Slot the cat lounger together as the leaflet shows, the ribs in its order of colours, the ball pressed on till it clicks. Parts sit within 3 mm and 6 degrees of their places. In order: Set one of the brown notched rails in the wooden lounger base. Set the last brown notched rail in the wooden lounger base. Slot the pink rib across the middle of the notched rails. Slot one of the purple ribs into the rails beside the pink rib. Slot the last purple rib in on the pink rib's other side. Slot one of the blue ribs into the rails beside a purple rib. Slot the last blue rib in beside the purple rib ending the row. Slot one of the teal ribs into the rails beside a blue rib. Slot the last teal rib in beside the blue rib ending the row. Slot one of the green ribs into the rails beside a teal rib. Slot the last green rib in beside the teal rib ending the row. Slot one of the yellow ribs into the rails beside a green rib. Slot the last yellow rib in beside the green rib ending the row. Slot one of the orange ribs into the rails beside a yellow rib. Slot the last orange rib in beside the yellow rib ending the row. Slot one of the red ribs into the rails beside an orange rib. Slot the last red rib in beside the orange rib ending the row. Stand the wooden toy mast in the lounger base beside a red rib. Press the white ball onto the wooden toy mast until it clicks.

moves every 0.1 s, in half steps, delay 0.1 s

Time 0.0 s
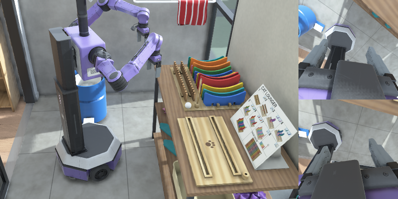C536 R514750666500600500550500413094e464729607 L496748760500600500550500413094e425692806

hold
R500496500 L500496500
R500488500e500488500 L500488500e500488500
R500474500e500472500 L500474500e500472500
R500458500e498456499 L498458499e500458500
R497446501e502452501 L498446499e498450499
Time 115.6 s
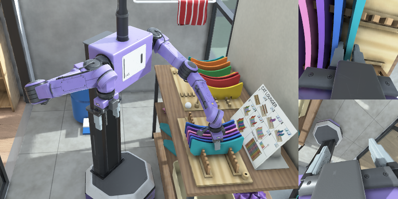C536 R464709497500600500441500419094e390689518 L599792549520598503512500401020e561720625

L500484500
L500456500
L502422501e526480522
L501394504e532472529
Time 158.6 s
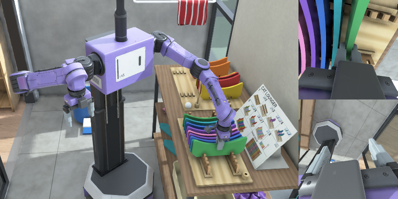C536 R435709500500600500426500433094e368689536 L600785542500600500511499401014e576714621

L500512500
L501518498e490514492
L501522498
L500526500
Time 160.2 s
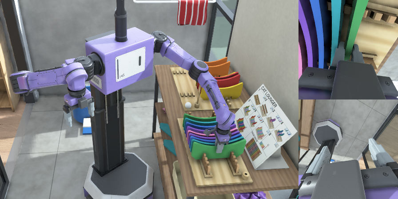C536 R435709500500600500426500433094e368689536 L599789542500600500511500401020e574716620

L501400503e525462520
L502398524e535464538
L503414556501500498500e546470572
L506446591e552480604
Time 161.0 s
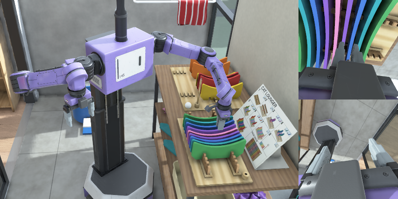C536 R436709500500600500426500433094e368689536 L601768564502600500511499401020e588707644

L507508628503500499500
L507508628e497492622
L507510628501500498500
L509508629
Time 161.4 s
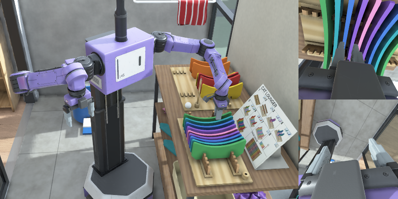C536 R435709500500600500426500433094e368689536 L603769587504600500511500401020e590705667

L509508629503500499500
L509508629503500499500
L507508628
L509508629501498498500
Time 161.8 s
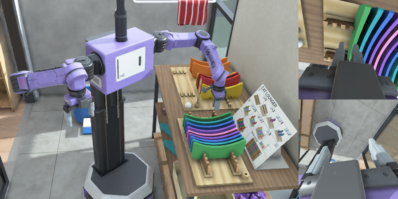C536 R435709500500600500426500433094e368689536 L605770610505600500511499401020e585702688

L507508628501498498500
L510508627
L509506624501500498500
L509508624503500497500e430460571
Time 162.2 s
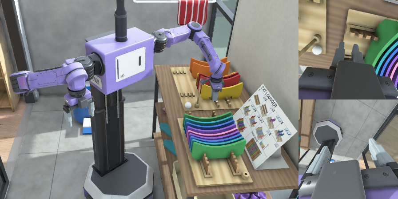C536 R435709500500600500426500433094e368689536 L606772633507600500512499401020e574696706

L508506626e426456565
L508508626
L510508627501500498500
L509510624
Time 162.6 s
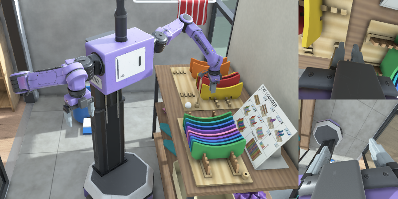C536 R435709500500600500426500433094e368689536 L608773656508600501512500401020e561688719

L509510624501500496500
L508514609
L506520585
L503520552501500498500
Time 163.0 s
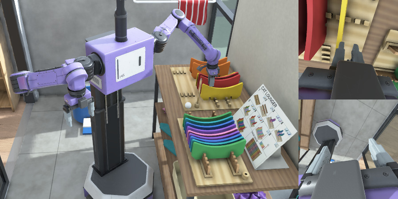C536 R435709500500600500426500433094e368689536 L609775677510599501512500401020e548684726

hold
hold
L502500501
L500500500
hold
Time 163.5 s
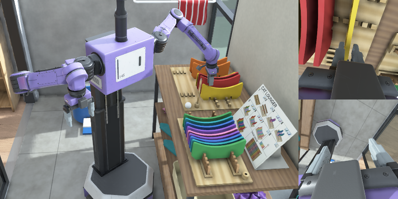C536 R435709500500600500426500433094e368689536 L610777682511599501512500401020e545683727

L511506500
L533518503
L557532506
L578544509
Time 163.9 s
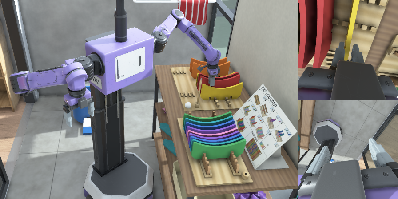C536 R435709500500600500426500433094e368689536 L613779682511599501512500401020e547684726

L584548509
L578548509
L559544506
L541540504
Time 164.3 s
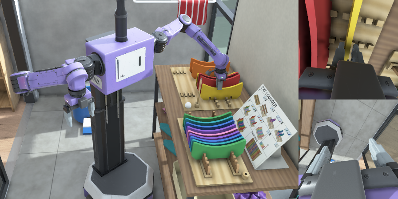C536 R436709500500600500426500433094e368689536 L627788684510599501512500401020e558690721

L525530502
L512516502
hold
hold
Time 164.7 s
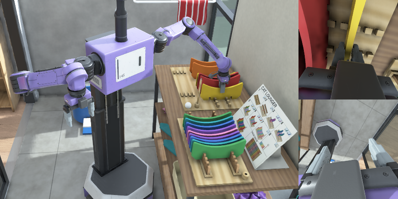C536 R436709500500600500426500433094e368689536 L631793684510599501512500401020e564693717

hold
L500500500500498500486
L500500500
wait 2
L500486500
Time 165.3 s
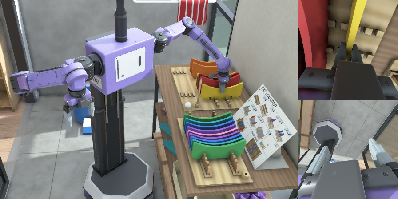C536 R435709500500600500426500433094e368689536 L631793684511599502513500401015e564693717

L500460500
L499426497
L498398495
L495382485
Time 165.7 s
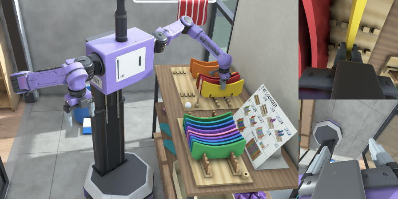C536 R436709500500600500426500433094e368689536 L631784684511599502513500401015e561691719

L494378470
L491382454
L490386445
L487386440
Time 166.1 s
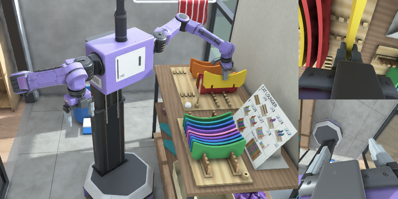C536 R435709500500600500426500433094e368689536 L630763678511599502513500401015e556689722

L488386438
L486394431
L484406420
L480432401
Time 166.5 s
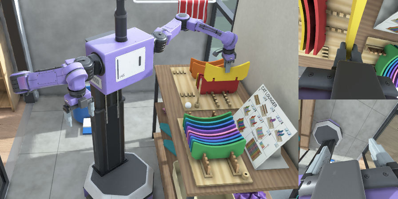C536 R435709500500600500426500433094e368689536 L628743667511599502513500401015e557687721

L478464388
L476494377
L475508374
L475514374
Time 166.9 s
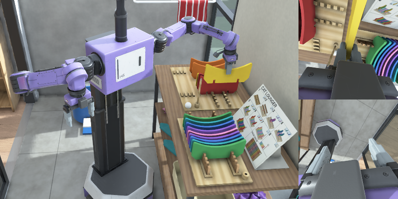C536 R435709500500600500426500433094e368689536 L624736647510599502513501401015e567689714

L474514376498502499500
L474514376
L472514375
L474516376
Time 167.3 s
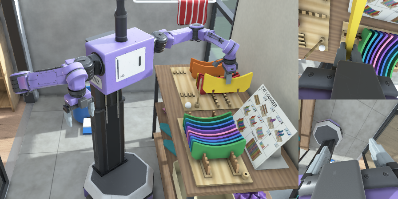C536 R435709500500600500426500433094e368689536 L619739624511599501512500401015e578695701

L475516374e544530401
L475514374e538530395
L472516375e530528392
L474514376e522526385
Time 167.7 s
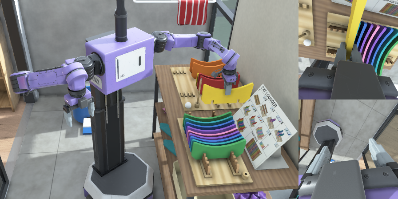C536 R436709500500600500426500433094e368689536 L614742601510599502512500401015e587700683

L474514376
L474514376
L474516376e498510382
L474514376e488512379
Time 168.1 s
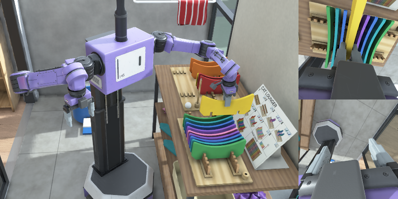C536 R436709500500600500426500433094e368689536 L610745578510599502512501401015e590704662

L474516376e479508380
L474514376e469506378
L476514377e458504379
L477524381
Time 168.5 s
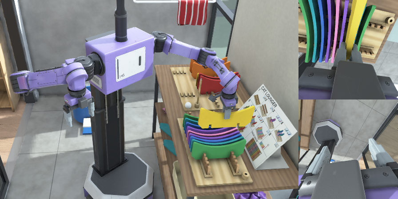C536 R435709500500600500426500433094e368689536 L605748556510599502512501401015e587705639

L479540386
L484566409
L491594443498500499500e452530445
L498604476e469540474
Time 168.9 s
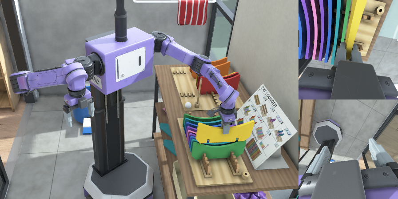C536 R435710499500600500426500433094e368689536 L601756536510599502512501401015e576706618

L502594494e482538491
L504564501e490526499
L503534503
hold
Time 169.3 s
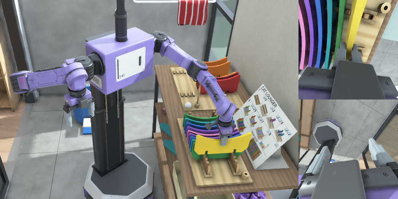C536 R436709500500600500426500433094e368689536 L601771535510599501512500401015e571712614

hold
hold
hold
hold
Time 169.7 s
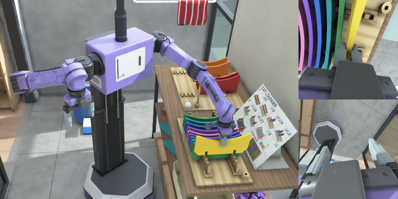C536 R435709500500600500426500433094e368689536 L601772535510599501512500401015e571713614

L500508500
L500518500
L498528499
L500532500
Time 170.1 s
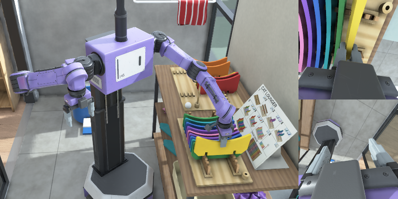C536 R435709500500600500426500433094e368689536 L601774535510599501512500401015e571713614

L499532504
L500532506
L501528504
L503522499
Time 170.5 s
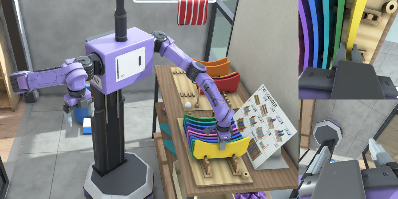C536 R435709500500600500426500433094e368689536 L601780535510599501512500401015e570715614

L502514494
L500508494
L501504498
L499506502
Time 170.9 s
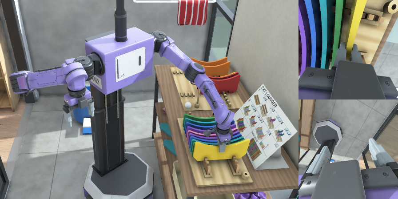C536 R435709500500600500426500433094e368689536 L601782535510599502512500401014e568715612

L499506504
L500506506
L501506503
L500510500
